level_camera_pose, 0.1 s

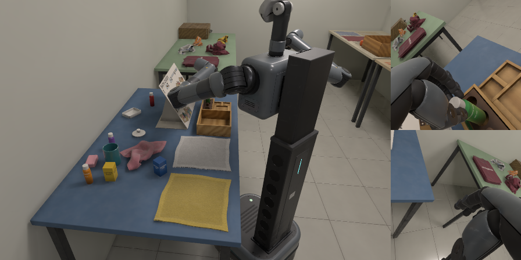R 510 524 1666, 0 100 0, -63 0 78, 96, tips 17 -13 122, 29 106 123, 6 107 125, -18 107 121. L 80 649 1562, 1 100 4, -29 4 -96, 14, tips 17 -31 124, 25 -61 124, 6 -62 124, -14 -43 56. Base. Camera 789, 0 52 85, 100 1 0
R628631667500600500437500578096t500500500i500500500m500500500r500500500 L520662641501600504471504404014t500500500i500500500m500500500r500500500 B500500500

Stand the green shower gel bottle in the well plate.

L520665641502600504471504404000t501487497i499506499m500507497
